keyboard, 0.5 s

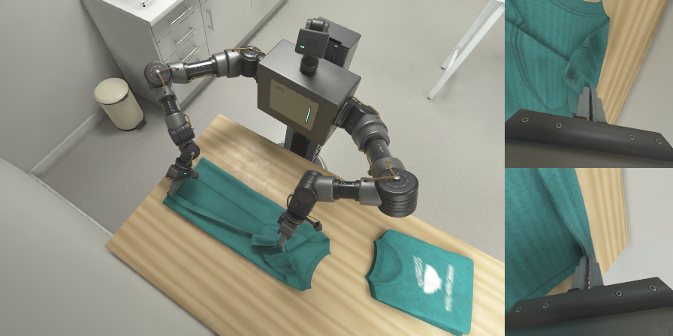R -355 1117 462, -41 64 -65, -38 -77 -51, 4. L 98 1043 234, -29 84 -45, -49 -54 -69, 2. Base. Camera 1937, -1 89 46, 100 1 0

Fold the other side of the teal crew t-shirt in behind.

R> f2 w1 k1 j1 x4 L> d13 f34 w19 k3 j2 z2
